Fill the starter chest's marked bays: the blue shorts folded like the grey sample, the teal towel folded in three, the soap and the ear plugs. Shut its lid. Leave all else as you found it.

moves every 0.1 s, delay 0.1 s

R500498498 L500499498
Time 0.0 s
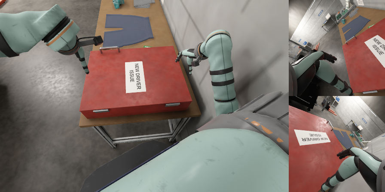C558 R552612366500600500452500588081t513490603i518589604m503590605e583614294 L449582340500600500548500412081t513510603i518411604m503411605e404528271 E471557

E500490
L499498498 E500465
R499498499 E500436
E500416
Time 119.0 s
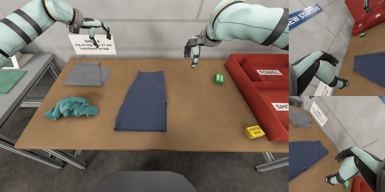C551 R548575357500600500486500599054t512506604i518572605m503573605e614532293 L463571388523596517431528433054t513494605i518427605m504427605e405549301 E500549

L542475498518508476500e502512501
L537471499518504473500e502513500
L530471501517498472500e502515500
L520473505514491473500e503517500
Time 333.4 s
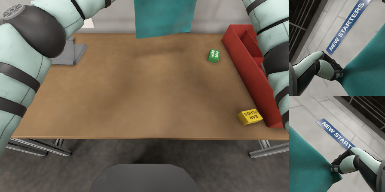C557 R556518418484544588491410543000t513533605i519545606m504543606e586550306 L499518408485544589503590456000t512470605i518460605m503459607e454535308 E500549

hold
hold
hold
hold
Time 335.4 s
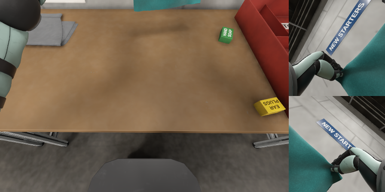C563 R555494406484544588491410543000t513533605i519545606m504543606e588537300 L499494396485544588503590456000t512470605i518460605m503459607e453523302 E500549

Re497511510 Le505513506
R499498498e496511510 Le505514506
R499498498e496510509 L498498498e505513506
Re496510509 Le505512505
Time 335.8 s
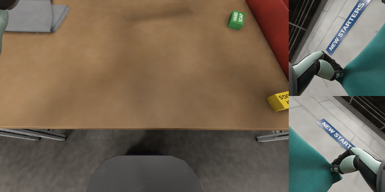C566 R556483400484544588491410543000t513533605i519545606m504543606e588529297 L499483390485544588503590456000t512470605i518460605m503459607e453516298 E500549

R499498497e495509508 L499499498e506510504
Re495507506 Le505509503
R499498498e496504504 Le504506502
Re497504503 L498500497
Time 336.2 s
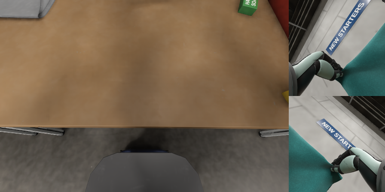C569 R556473394484544588491410543000t513533605i519545606m504543606e587523294 L499472384485544588503590456000t512470605i518460605m503459607e455510294 E500549

hold
hold
hold
hold
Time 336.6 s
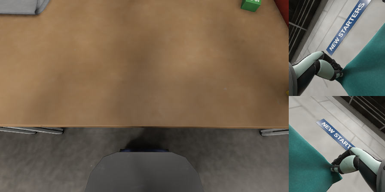C569 R556471393484544589491410543000t513533605i519545606m504543606e587522294 L499471383485544589503590456000t512470605i518460605m503459607e455509293 E500549

hold
L499500499 E497486
E492459
E487427
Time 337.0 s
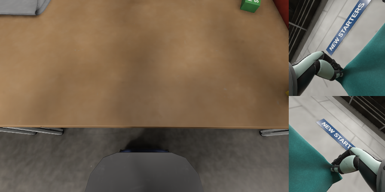C568 R555472393484544588491410543000t513533605i519545606m504543606e587522294 L498472383484544588504590456000t512470605i518460605m503459607e455510292 E500547

E483405
E482401
E485417
E490448
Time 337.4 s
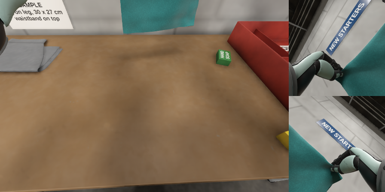C548 R545477390479544587489410542000t513533605i519545606m504543606e583528293 L490477377479544587506590456000t512470605i518460605m503459607e451515284 E496528

hold
hold
hold
hold
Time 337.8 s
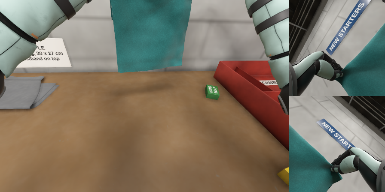C538 R540481389476544587487410542000t513533605i519545606m504543606e581532294 L485481374476544587508590457000t512470605i518460605m503459607e449519280 E494517

hold
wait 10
R498498497e502495499
Re509486495
Re512482491
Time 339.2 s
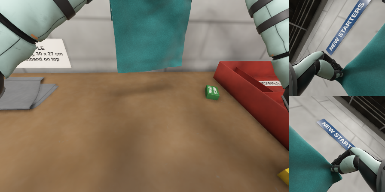C538 R540481389476544587487410542000t513533605i519545606m504543606e584528292 L485481374476544587508590457000t512470605i518460605m503459607e450518280 E494517

Re510479491
Re508479491
Re505479490 Le502501501
Re502477490
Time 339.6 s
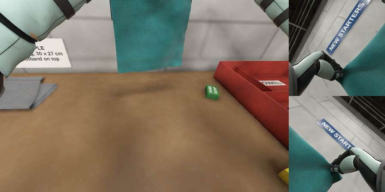C538 R540480389476543587487410541000t513533605i519545606m504543606e589519287 L485480374476544587508590457000t512470605i518460605m503459607e449518280 E494517

R499499498e499480492
Re497479491
Re496481491
Re494483492
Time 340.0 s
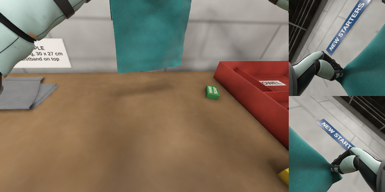C538 R540481389476543587487410541000t513533605i519545606m504543606e589510283 L485481374476544587508590457000t512470605i518460605m503459607e449518280 E494517

Re492483492
R499500498e490483493
hold
hold
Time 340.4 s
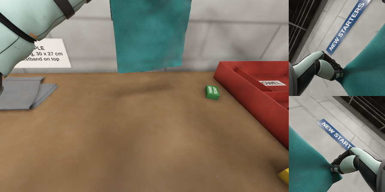C538 R540481389476543587487410541000t513533605i519545606m504543606e588503279 L485481374476544587508590457000t512470605i518460605m503459607e449518280 E494517

R500499498
hold
hold
R499498498
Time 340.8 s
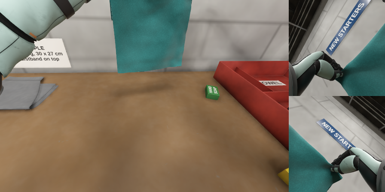C538 R540481389476544587487410542000t513533605i519545606m504543606e588503278 L485481374476544587508590457000t512470605i518460605m503459607e449518280 E494517

hold
Le500490495
Le498482493
Le495475488
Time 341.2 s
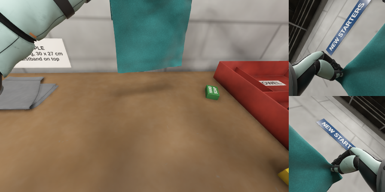C538 R540481389476544587487410542000t513533605i519545606m504543606e588503278 L485480374476544587508590457000t512470605i518460605m503459607e449518280 E494517

Le495464483
L496497497e500475486
Le505483490
L498499498e505486491
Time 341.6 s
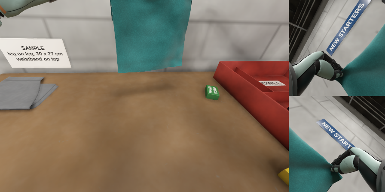C538 R540481389476544587487410542000t513533605i519545606m504543606e588503279 L485481374476543587508590457000t512469605i518460605m503459607e448505274 E494517

Le505492495
hold
hold
hold
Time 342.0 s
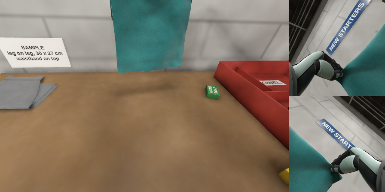C538 R540480389476544587487410542000t513533605i519545606m504543606e588503278 L485480374476544587508590457000t512469605i518460605m503459607e449502271 E494517

hold
hold
B500498500
B501493499
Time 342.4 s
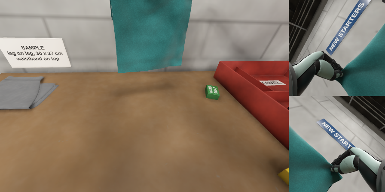C538 R540480389476544587487410542000t513533605i519545606m504543606e588503278 L485480374476544587508590457000t512469605i518460605m503459607e449502271 E494517

L500498498 B502485497
B503478496
B504471496
B504465495
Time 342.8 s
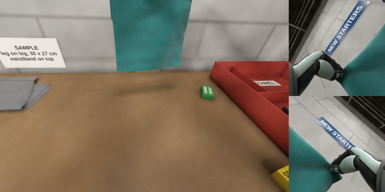C538 R540480389476544587487410542000t513533605i519545606m504543606e588503279 L485480374476544587508590457000t512469605i518460605m503459607e449502272 E494517

B505458493
R501498497500500500500 B506452492
B507448492
B507443491
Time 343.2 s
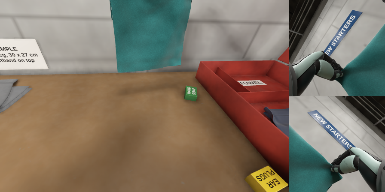C538 R540480389476544587487410542000t513533605i519545606m504543606e588503278 L485480374476544587508590457000t512469605i518460605m503459607e449502272 E494517

B507439490
B508436490
B508433490
B508431489
